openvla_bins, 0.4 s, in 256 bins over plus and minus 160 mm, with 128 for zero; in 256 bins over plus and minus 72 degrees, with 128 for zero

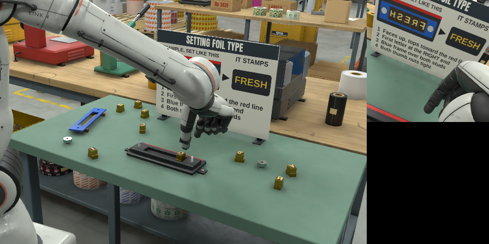R 25 41 1137, -20 76 62, 53 -45 72, 22, tips 21 36 176, 21 98 178, 9 62 105, -14 57 94, -31 56 84. Base. Camera 553, 4 -93 -37

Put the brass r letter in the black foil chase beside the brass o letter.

161 129 113 125 141 104 41 128 128 128 128 128 128 128 128 128 128 128 128 128 128 128 128 128 128
